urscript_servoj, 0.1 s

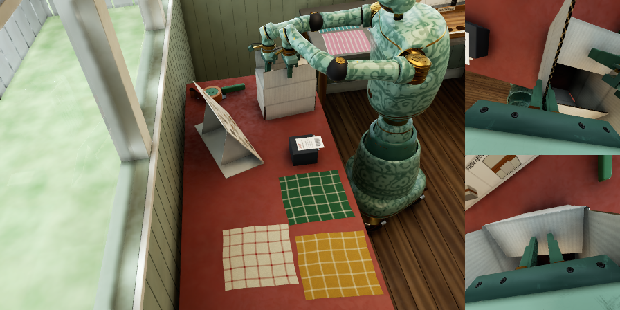R joints 93 13 -69 54 115 -112 67, 644 -97 198, 9 17 -98, 16 -97 -16, 20. L joints 107 7 -85 68 135 -119 111, 550 7 252, 1 -3 -100, 16 -99 3, 3. Torso joints 294. Base. Camera 744 1640 1353, 6 -72 -70, -99 3 -11
servoj([1.6229, 0.2313, -1.2070, 0.9482, 2.0039, -1.9548, 1.1635]) # right
rq_move(208) # right
servoj([1.8590, 0.1201, -1.4816, 1.1823, 2.3626, -2.0737, 1.9369]) # left
rq_move(248) # left
set_torso([0.294])
set_base([0.000, 0.000, 0.0000])

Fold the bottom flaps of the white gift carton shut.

servoj([1.6156, 0.2167, -1.2106, 0.9218, 1.9859, -1.9443, 1.1431]) # right
rq_move(207) # right
servoj([1.8587, 0.1190, -1.4813, 1.1796, 2.3626, -2.0738, 1.9357]) # left
rq_move(255) # left
set_base([0.000, 0.000, 0.0004])
